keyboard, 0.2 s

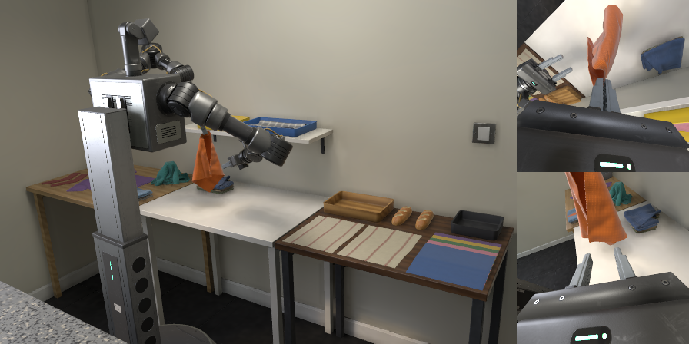R -171 586 2101, -64 44 63, 70 1 71, 40. L -283 443 2206, 28 96 4, -22 2 98, 3. Base. Camera 1645, -2 29 96, 100 6 0

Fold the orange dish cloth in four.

R> a1 f5 s2 i1 j1 L> d1 s1 e8 l1 z2
